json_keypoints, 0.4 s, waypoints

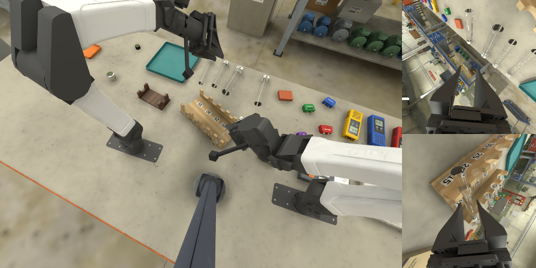R 209 -6 44, 66 40 -64, 32 62 72, 32. L 386 103 177, 46 -70 -55, 24 70 -67, 34. Camera -74 10 580, 40 12 -91, 32 -95 1
{"right": {"points": [129.5, -54.3, 120.5, 200.6, -22.5, 25.5, 217.2, 9.6, 62.9]}, "left": {"points": [331.3, 186.8, 243.9, 392.6, 122.0, 159.2, 379.5, 84.6, 195.4]}}

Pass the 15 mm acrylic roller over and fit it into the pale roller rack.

{"right": {"points": [122.4, -64.2, 129.7, 193.0, -33.4, 34.1, 209.6, -0.8, 71.0]}, "left": {"points": [331.2, 186.7, 243.7, 392.5, 121.9, 159.1, 379.5, 84.6, 195.2]}}
